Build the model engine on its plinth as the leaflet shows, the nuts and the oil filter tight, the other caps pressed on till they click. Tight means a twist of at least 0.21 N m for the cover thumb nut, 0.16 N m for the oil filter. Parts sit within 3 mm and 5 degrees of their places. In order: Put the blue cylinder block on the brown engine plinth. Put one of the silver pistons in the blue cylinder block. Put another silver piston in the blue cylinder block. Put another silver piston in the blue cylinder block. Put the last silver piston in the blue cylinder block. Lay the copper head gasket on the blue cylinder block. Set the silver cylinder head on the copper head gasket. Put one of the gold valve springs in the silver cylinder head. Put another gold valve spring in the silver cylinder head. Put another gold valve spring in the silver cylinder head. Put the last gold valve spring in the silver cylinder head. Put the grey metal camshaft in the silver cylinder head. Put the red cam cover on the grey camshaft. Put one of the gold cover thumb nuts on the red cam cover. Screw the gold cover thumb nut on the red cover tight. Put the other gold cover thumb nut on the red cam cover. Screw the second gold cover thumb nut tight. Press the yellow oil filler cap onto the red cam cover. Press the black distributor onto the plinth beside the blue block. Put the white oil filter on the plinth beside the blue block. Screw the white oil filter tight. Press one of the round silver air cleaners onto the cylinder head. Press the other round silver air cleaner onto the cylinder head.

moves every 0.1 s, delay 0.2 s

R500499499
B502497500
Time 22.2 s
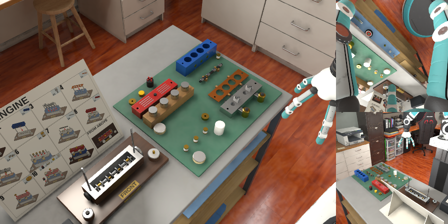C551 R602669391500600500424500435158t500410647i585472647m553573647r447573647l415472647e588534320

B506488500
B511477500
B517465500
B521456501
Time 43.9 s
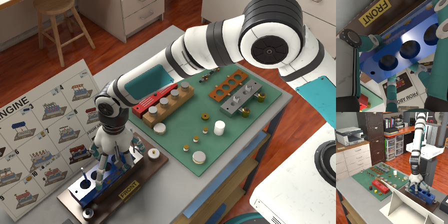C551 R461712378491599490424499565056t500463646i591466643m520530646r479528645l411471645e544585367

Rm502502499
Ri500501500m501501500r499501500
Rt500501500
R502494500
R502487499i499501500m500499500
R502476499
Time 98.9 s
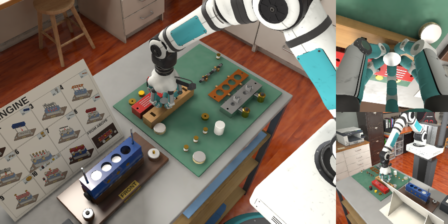C551 R498717442500600500402500482024t500480646i519494647m512516646r488516646l481493646e557586394

R501489500
R501477500
R501463499
R501452497
R497444492
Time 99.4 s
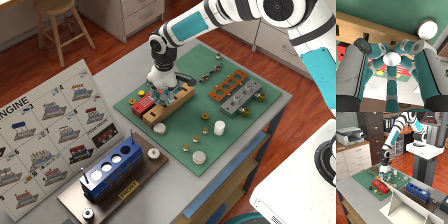C551 R497706441499600500402500483024t500480646i519494647m512516646r488516646l481493646e560581391

R494442485
R489445476
R486450469499499500500
R482457462
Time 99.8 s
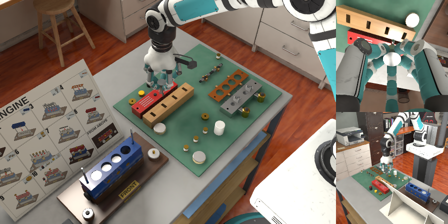C551 R494685435499600501402499483024t500480646i519494647m512516646r488516646l481493646e567572382

R479464457500499500500
R477472453
R476479450
R475488447
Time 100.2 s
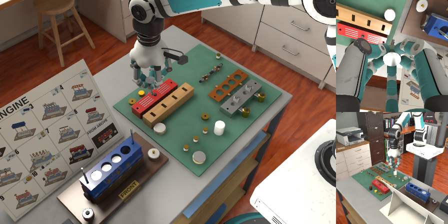C551 R485669417499600501402500481024t500480646i519494647m512516646r488516646l481493646e569567372

R474498447499500500500
R476512450
R479525456
R487539470499499500500
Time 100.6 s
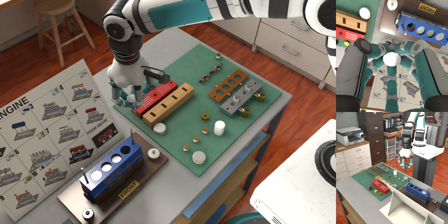C551 R473668395500600501402500481024t500480646i519494647m512516646r488516646l481493646e565568366

R493549485499498500500
R499551495500498501500
R501546499
R502534500
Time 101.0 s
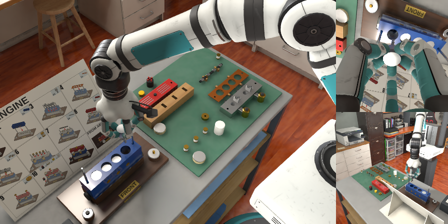C551 R469691386500600500402500479024t500480646i519494647m512516646r488516646l481493646e555574365

R502522500
R502510500
hold
hold
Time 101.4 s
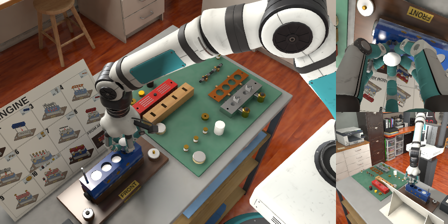C551 R469699386500600500402500479024t500480646i519494647m512516646r488516646l481493646e551578366

hold
R501499500
R501501500
R502503499
R502503499m493491495r509490494l513504493
R502502500
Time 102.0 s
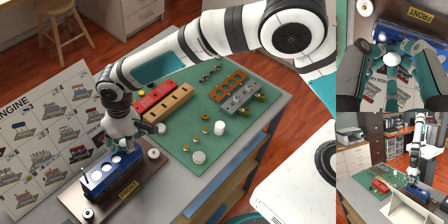C551 R469700386499600500402500479024t500480646i519494647m512516646r488516646l481493646e551578366

R502502500
R502503500
R501504500
R501504500
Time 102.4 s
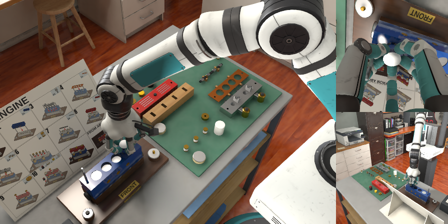C551 R469702386499600500402500479025t500480646i519494647m513517646r488517647l481494646e550579366

R501503500
R502504500
R502504500
R502503500
